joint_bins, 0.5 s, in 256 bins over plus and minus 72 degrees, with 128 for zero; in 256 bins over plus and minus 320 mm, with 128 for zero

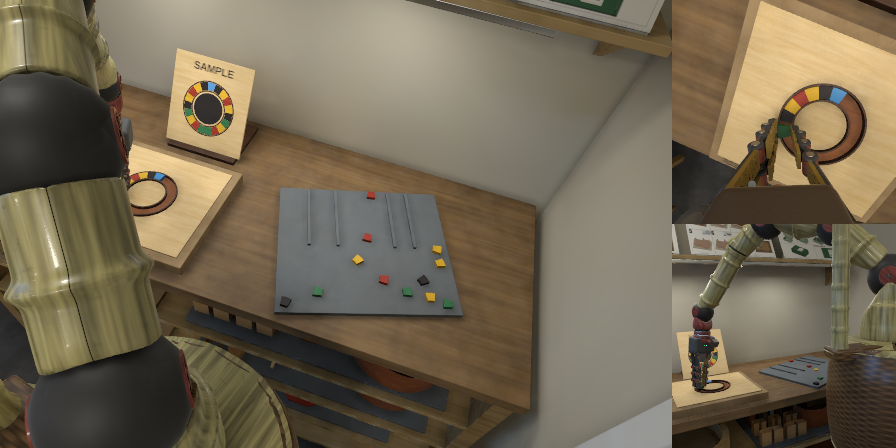R joints -52 47 24 72 11 36 6, 437 560 952, -6 10 -99, 60 -79 -11, 21. Torso joints 415. Base. Camera -10 -185 1768, 60 24 -76, 49 -86 11

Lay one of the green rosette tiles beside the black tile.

128 129 128 127 128 127 128 33 128 128 128 128
